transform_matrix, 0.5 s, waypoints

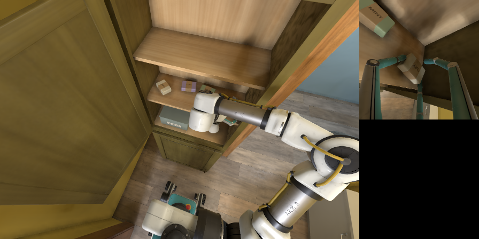R 583 -84 1170, 73 -42 -55, -20 -89 41, 69, tips 0 -48 200, 19 11 200, -45 29 200. Base. Camera 98 17 1816, 45 16 -88, 33 -94 0
matrix: 0.656 -0.198 0.728 0.583 0.192 -0.889 -0.415 -0.084 0.730 0.412 -0.545 1.170; gripper: 0.069; thumb: 0.000 -0.048 0.200; index: 0.019 0.011 0.200; middle: -0.045 0.029 0.200
base: 0.000 0.000 0.000

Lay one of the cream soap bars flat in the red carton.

matrix: 0.778 -0.150 0.610 0.483 0.116 -0.920 -0.374 -0.059 0.618 0.362 -0.698 1.185; gripper: 0.054; thumb: 0.000 -0.038 0.199; middle: -0.035 0.018 0.199
